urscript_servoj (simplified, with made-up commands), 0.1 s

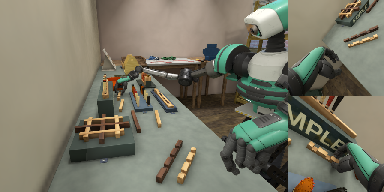R joints 39 57 9 53 58 -53 -21, 558 -706 20, 22 -7 -97, 92 -31 23, 12, tips 15 34 124, 23 61 125, 6 61 125, -10 40 60, -21 39 54. L joints 92 73 -71 105 90 -65 1, 543 282 131, -1 0 -100, -86 51 0, 27, tips 15 -26 124, 23 -68 126, 6 -67 125, -10 -40 66, -21 -39 60. Torso joints 201. Base. Camera 858 486 396, -36 -88 -31, -92 38 -1
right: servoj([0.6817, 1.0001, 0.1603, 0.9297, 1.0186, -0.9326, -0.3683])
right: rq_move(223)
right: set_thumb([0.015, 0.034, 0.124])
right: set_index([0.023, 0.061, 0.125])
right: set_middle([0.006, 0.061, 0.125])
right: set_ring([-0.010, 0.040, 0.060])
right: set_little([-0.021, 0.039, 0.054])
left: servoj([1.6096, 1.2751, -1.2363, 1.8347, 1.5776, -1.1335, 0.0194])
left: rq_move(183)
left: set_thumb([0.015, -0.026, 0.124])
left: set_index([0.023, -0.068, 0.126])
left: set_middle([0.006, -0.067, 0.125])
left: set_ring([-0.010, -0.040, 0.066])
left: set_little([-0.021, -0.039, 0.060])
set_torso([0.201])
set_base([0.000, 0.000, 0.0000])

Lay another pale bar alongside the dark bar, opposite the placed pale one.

right: servoj([0.6976, 1.0169, 0.1572, 0.9492, 1.0128, -0.9629, -0.3478])
right: rq_move(255)
right: set_thumb([0.016, 0.048, 0.120])
right: set_index([0.023, 0.056, 0.123])
right: set_middle([0.006, 0.055, 0.123])
right: set_ring([-0.010, 0.040, 0.058])
right: set_little([-0.021, 0.040, 0.053])
left: servoj([1.6093, 1.2764, -1.2361, 1.8354, 1.5783, -1.1329, 0.0188])
left: set_middle([0.006, -0.068, 0.125])
left: set_ring([-0.010, -0.041, 0.065])
left: set_little([-0.022, -0.039, 0.059])
set_base([0.000, 0.000, -0.0004])
